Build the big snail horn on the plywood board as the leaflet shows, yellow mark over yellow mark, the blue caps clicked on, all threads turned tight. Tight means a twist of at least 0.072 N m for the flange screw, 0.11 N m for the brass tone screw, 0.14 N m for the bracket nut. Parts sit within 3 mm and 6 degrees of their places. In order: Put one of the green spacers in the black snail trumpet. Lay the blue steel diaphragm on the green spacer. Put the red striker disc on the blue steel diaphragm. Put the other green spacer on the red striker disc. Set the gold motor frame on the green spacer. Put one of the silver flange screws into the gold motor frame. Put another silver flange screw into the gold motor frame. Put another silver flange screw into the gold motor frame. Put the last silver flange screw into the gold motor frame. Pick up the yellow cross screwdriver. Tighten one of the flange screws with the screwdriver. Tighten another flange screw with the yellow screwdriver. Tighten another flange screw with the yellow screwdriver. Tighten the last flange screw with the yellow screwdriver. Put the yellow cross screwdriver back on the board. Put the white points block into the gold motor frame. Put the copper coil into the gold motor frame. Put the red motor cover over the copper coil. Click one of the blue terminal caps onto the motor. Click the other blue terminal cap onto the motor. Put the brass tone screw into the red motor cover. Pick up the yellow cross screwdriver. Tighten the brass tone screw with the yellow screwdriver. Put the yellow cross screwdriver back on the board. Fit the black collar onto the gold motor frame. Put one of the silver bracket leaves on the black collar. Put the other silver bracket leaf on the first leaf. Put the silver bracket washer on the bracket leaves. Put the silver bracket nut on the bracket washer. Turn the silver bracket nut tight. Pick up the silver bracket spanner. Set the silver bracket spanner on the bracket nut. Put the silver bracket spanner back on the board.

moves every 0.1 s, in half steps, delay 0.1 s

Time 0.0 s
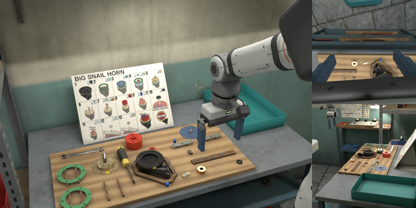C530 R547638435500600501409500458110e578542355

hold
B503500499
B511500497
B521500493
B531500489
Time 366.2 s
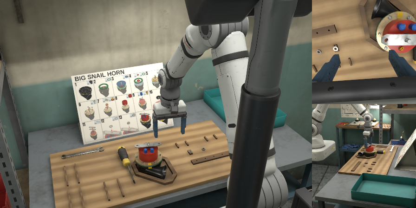C530 R518678503500600499403499477093e542555439

R597556545503490499500
R577570536501492498496
R543570521501494498500
R516560508501498498496
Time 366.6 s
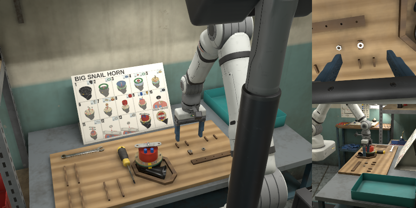C530 R536690511500600499404499471085e549560450

R501534498
R498512499501500498496
hold
R500500500500500500496
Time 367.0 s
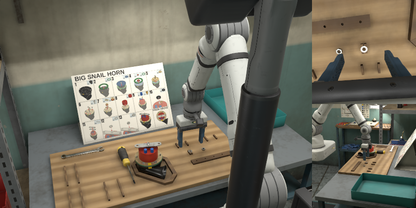C530 R537696512500600500405500470077e549564455

hold
R500500500500500500496
hold
R500500500500500500496
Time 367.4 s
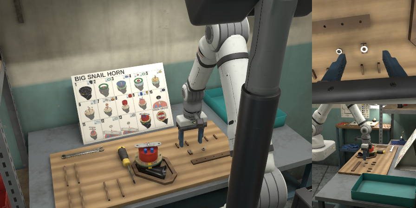C530 R537696512500600500405500470069e549564455

hold
R500500500500500500496
hold
R500498500500500500496
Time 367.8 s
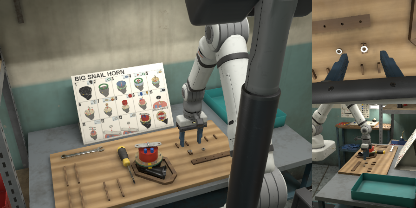C530 R537696512500600500405500470061e549564455

hold
R500508500502500501496
R500524500
R501536498500500500496
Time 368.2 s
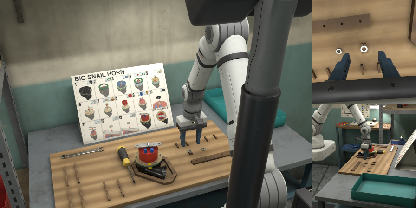C530 R536697512500600500405500470053e549564455

R500538500
R498532499500500500496
R498524499
R501514498500500500496
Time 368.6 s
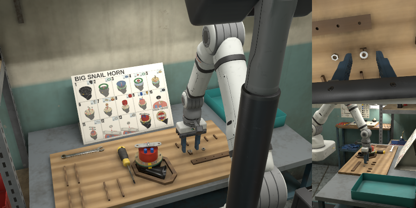C530 R536704512500600500405500470045e548568460

hold
R500500500500500500496
hold
R500498500500500500496
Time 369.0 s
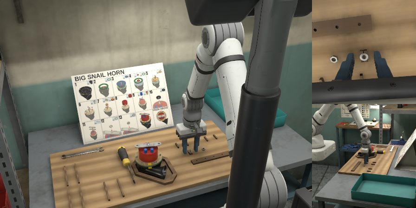C530 R536705512500600500405500470037e547569461

hold
R500500500500500500496
R500500500
R500500500500500500496
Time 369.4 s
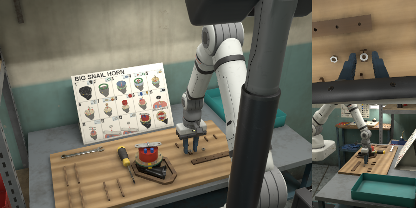C530 R536705512500600500405500470029e547569461

hold
R500500500500500500496
hold
R500500500500500500496
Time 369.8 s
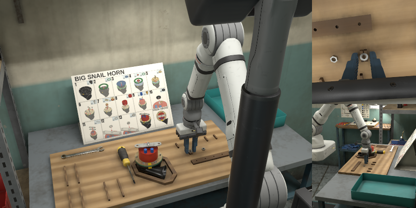C530 R536705512500600500405500470021e547569461

hold
R500498500500500500496
hold
R500500500500500500496
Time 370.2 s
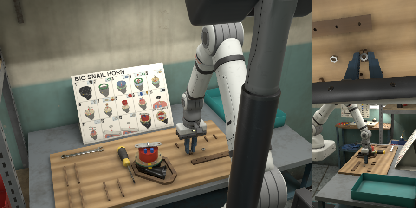C530 R536705512500600500405500470016e547569461

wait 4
R500488500
R500474500
R500452500
R495434497
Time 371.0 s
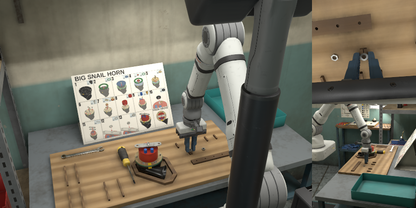C530 R536703512500600500405500470015e548568460

R471418486500502500500
R442412471500506500500
R412422459500508500500
R393434451500510500500
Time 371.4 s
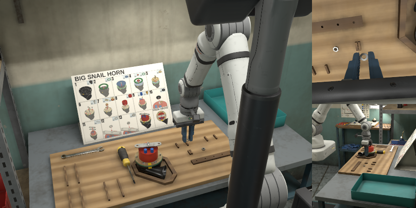C530 R531688509500600500404500472015e547560449

R387442447497510501500
R387444447497510501500
R388454448499510502500
R397470453499510502500
